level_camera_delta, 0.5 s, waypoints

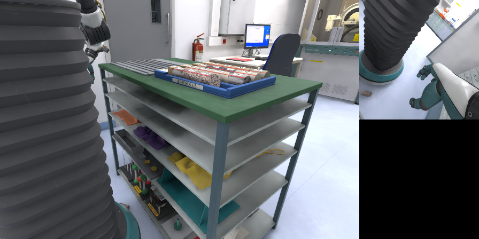R -505 246 1029, -2 100 -6, -49 -6 -87, 60, tips 15 10 124, 24 84 125, 6 84 125, -10 40 66, -21 39 59. Base. Camera 1060, 0 41 91, 100 -1 0

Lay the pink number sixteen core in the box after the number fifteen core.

R490603471510500473500t500500500i500500500m500500501r500500500l500500500 B500500500
